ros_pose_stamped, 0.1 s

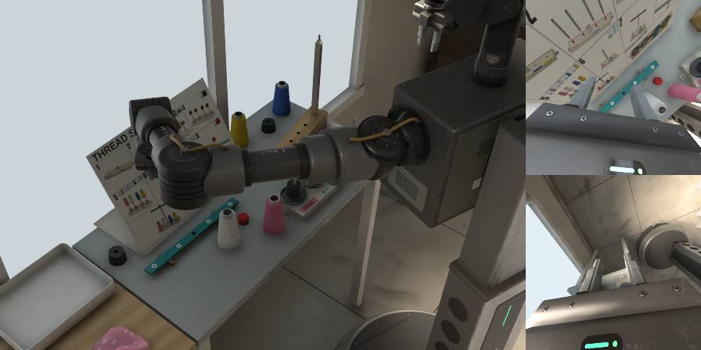R 549 -340 254, 0 0 -100, -99 -17 0, 38. L 487 549 191, 30 -22 -93, -57 -82 1, 62. Camera -676 965 1309, 63 -38 -68, -51 -86 0
right_pose: {position: {x: 0.5490, y: -0.3401, z: 0.2537}, orientation: {x: -0.765, y: 0.644, z: -0.001, w: 0.001}}
right_gripper: {position: 0.0382}
left_pose: {position: {x: 0.4874, y: 0.5490, z: 0.1912}, orientation: {x: 0.937, y: -0.292, z: 0.180, w: 0.060}}
left_gripper: {position: 0.0617}

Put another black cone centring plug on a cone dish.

right_pose: {position: {x: 0.5493, y: -0.3405, z: 0.2535}, orientation: {x: -0.765, y: 0.644, z: -0.001, w: 0.001}}
left_pose: {position: {x: 0.4785, y: 0.6083, z: 0.1929}, orientation: {x: 0.930, y: -0.309, z: 0.188, w: 0.061}}
